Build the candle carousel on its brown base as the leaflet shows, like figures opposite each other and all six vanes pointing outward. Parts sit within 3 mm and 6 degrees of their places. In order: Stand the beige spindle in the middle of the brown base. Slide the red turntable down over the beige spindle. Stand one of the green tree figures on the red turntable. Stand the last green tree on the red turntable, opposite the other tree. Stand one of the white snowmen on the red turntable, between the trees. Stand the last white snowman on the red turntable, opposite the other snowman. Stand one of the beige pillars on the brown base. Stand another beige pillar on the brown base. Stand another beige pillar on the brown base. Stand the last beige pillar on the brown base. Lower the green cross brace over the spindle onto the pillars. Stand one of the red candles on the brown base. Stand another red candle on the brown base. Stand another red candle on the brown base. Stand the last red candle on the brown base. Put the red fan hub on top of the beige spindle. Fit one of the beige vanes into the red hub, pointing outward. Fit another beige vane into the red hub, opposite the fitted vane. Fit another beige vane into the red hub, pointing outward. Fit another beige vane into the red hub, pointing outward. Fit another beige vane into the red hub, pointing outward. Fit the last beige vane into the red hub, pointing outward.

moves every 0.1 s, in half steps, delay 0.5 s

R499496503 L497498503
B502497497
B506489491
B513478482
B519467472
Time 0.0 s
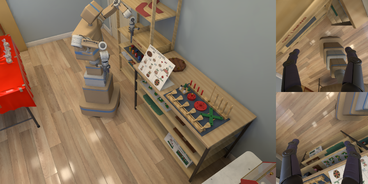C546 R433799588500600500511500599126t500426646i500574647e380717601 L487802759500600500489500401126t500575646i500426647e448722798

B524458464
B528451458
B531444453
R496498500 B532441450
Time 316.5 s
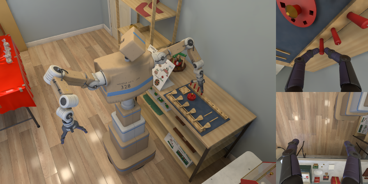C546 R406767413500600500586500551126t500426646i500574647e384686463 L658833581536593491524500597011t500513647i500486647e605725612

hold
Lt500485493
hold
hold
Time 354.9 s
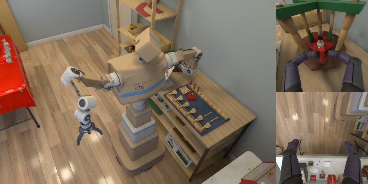C546 R430767411500600500586500550126t500426646i500574647e408686460 L616832679490543590599500511026t500522630i500479631e628748611

L507474458496490500500
L511470450490480498500
L519470447484466496500
L523470445478452495500
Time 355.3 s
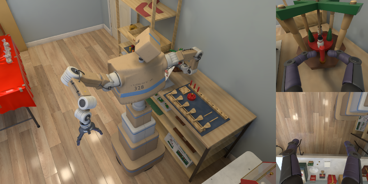C546 R430767411500600500586500550126t500426646i500574647e408686460 L616831678490543590599500511026t500522630i500479631e629748610

L528472441474440491500
L532474437470434487500
L532478439470434483500
L532480439471432479500
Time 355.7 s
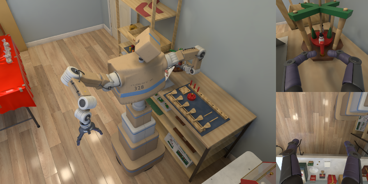C546 R430767411500600500586500550126t500426646i500574647e408686460 L618826668483547586598499520026t500522630i500479631e632742606

L528482441475432475500
L526484441479432473500
L526486439481432470500
L526490439483432470500
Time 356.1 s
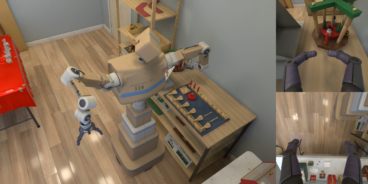C546 R431767411500600500586500550126t500426646i500574647e408686460 L623822655456563564582499557026t500522630i500479631e637728598

L526492439487434468500
L524494439493434466500
L522494437497432466500
L522498437499432466500
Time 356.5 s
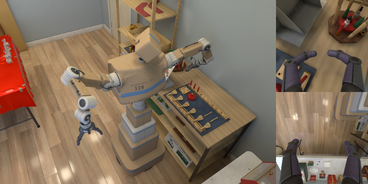C546 R430767411500600500586500550126t500426646i500574647e408686460 L629819642447580530548499588026t500522630i500479631e635719598

L522500437503434468500
L522502435507434468500
L522504435513434470500
L522506435515436472500
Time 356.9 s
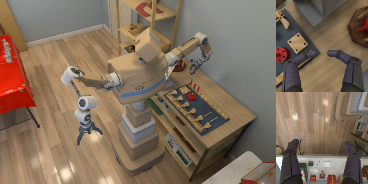C546 R431767411500600500586500550126t500426646i500574647e408686460 L635818629460592502503499600026t500522630i500479631e629710605

L524508435519436473500
L524512433521434473500
L524516433523434477500
L524518435526436481500
